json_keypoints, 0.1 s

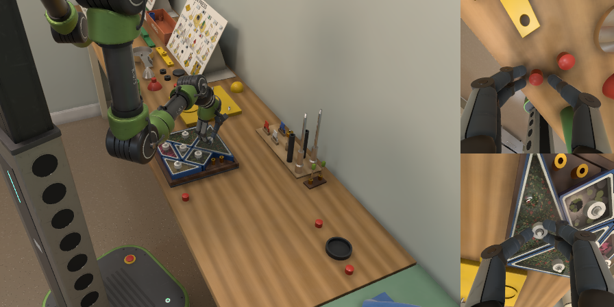R 442 -71 864, -2 -2 -100, -100 -10 2, 13, tips 0 -14 145, 12 17 146, -12 15 146. L 472 555 820, -2 3 -100, 60 -80 -4, 32, tips 0 25 146, 12 -24 146, -12 -24 147. Base. Camera -346 -1024 1774, 53 57 -62, 73 -68 0
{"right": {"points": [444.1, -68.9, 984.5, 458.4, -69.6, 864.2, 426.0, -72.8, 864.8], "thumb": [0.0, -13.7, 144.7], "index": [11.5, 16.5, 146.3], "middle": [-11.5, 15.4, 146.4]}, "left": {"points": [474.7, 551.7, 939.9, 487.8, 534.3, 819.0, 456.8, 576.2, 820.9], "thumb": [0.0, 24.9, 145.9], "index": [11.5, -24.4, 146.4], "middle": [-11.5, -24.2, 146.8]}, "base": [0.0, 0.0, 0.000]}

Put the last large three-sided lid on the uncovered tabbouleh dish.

{"right": {"points": [448.1, -70.5, 982.9, 455.2, -71.3, 862.7, 435.3, -73.3, 863.2], "thumb": [0.0, -2.6, 139.6], "index": [11.5, 6.9, 142.7], "middle": [-11.5, 6.2, 143.0]}, "left": {"points": [474.8, 551.8, 939.7, 487.8, 534.5, 818.9, 456.9, 576.1, 820.7], "thumb": [0.0, 25.2, 146.2], "index": [11.5, -24.5, 146.3], "middle": [-11.5, -23.4, 146.3]}, "base": [0.0, 0.1, 0.000]}
